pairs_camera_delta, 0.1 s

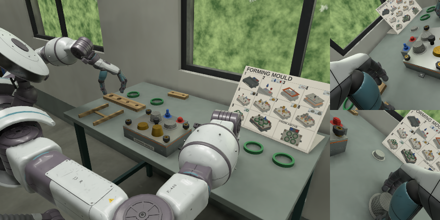R 240 191 1003, 3 90 44, 51 -40 76, 64, tips 21 16 154, 33 100 155, 9 100 155. L -267 -103 1315, 3 90 43, -95 17 -27, 64, tips 22 -16 154, 34 -100 155, 9 -100 154. Base. Camera 1511, -3 -90 -44

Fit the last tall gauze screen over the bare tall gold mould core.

R: position x=+0 y=+0 z=+0 rotation rx=-0.1 ry=+0.0 rz=+0.0 grip=-13 thumb thumb_x=+0 thumb_y=+8 thumb_z=+0 index index_x=+0 index_y=-7 index_z=+0 middle middle_x=+0 middle_y=-8 middle_z=+0 | L: position x=+0 y=+0 z=+0 thumb thumb_x=+0 thumb_y=+0 thumb_z=+0 index index_x=-1 index_y=+0 index_z=+0 middle middle_x=+0 middle_y=+0 middle_z=+0 | base forward=+0 left=+0 turn_left=+0.0
